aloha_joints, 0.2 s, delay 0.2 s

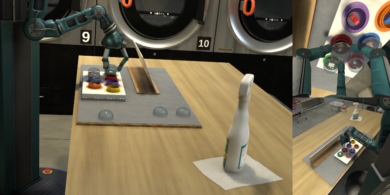R joints -44 -16 129 -9 -75 -167, 281 171 94, 0 0 -100, -87 -50 0, 47, tips 0 -31 152, 28 16 151, -28 16 152. Torso joints 736. Base. Camera 1205 -1396 560, -41 86 -31, 89 45 8
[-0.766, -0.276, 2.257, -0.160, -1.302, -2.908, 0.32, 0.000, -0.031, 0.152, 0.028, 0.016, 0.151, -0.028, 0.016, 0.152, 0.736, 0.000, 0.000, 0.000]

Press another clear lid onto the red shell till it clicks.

[-0.772, -0.292, 2.170, -0.169, -1.202, -2.883, 0.22, 0.000, -0.021, 0.148, 0.014, 0.008, 0.146, -0.013, 0.008, 0.146, 0.736, 0.000, 0.000, 0.001]
